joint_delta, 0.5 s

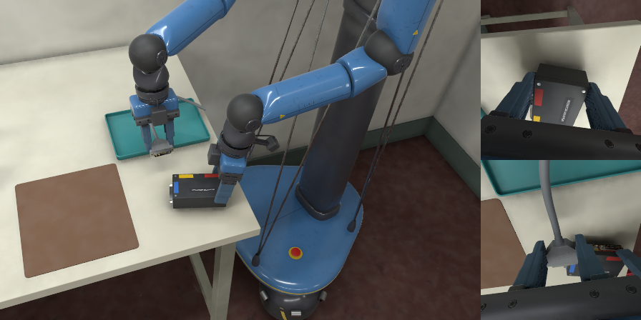R joints -26 18 69 7 -82 -56, 501 18 101, 2 15 -99, -99 16 1, 40. L joints -8 -7 90 3 -73 -18, 416 154 47, 16 -8 -98, 44 90 0, 70. Torso joints 845. Camera 805 741 915, -40 -54 -74, -85 52 8

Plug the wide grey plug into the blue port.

R515504491519486336486 L536524477537476244485
